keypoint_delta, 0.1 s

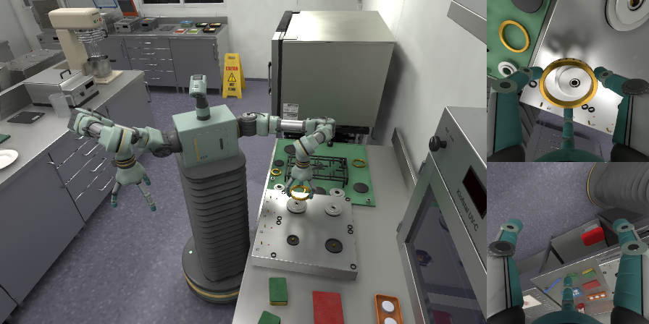R -403 728 789, 0 100 0, 94 0 35, 142, tips 0 -82 147, 71 41 147, -71 41 147. L 210 933 1017, 0 100 1, 75 0 -67, 87, tips 0 53 147, 45 -24 147, -45 -25 147. Base. Camera 1080, -3 60 80, 100 5 0

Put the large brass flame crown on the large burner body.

R500500500500500500500500500 L484515480488500509510501490t500491500i489507499m512508499 B500500500
